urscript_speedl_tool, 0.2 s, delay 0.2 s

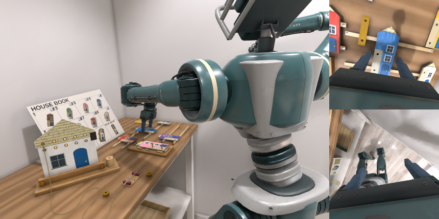R 431 127 874, 0 100 0, 94 0 34, 110. L -129 411 1062, -20 98 10, 45 0 90, 71. Base. Camera 438, -1 27 96, 100 5 0

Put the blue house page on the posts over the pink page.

speedl(in_tool([0.000, 0.000, 0.000, 0.00, 0.00, 0.00]), a=5) # right
rq_move(0) # right
speedl(in_tool([-0.002, 0.000, 0.000, -0.01, 0.00, 0.04]), a=5) # left
rq_move(139) # left
set_base([0.000, 0.000, 0.00])
